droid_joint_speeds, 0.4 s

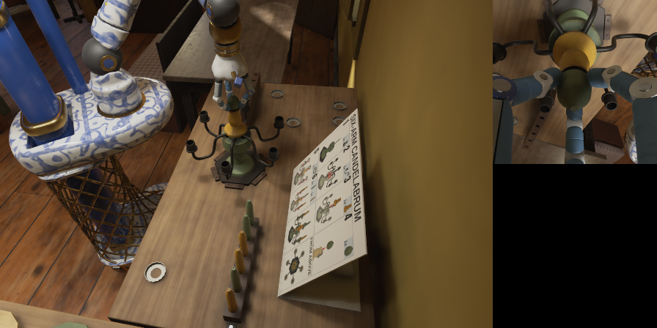R joints -11 37 -79 107 39 70 138, 349 -301 1025, 0 -1 -100, -79 62 0, 28, tips 0 -22 146, 18 11 145, -20 11 146. Torso joints 538. Base. Camera 110 -998 1551, 24 64 -72, 91 -40 -5

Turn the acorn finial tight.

[0.01, -0.05, 0.06, 0.00, -0.07, -0.04, -0.23, 0.77, 0.000, -0.019, 0.005, 0.020, 0.011, 0.007, -0.023, 0.014, 0.009, 0.000, 0.000, 0.000, 0.000]
